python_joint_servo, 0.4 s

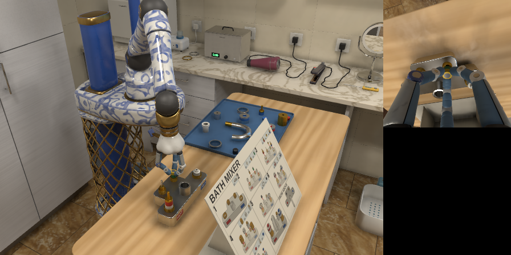R joints 35 40 -10 99 12 41 -100, 427 -327 81, 3 0 -100, 67 74 2, 13, tips 0 -14 146, 12 7 146, -14 8 146. Torso joints 591. Base. Camera 959 -1096 810, -44 74 -52, 86 50 -2
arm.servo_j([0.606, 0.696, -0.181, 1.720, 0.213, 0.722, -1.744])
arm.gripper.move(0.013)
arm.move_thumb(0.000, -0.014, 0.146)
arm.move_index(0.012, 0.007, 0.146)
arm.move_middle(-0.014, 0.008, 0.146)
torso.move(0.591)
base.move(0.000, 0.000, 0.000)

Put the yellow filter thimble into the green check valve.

arm.servo_j([0.607, 0.702, -0.179, 1.720, 0.215, 0.716, -1.745])
arm.gripper.move(0.000)
arm.move_thumb(0.000, -0.005, 0.141)
arm.move_index(0.000, 0.002, 0.140)
arm.move_middle(0.000, 0.000, 0.138)
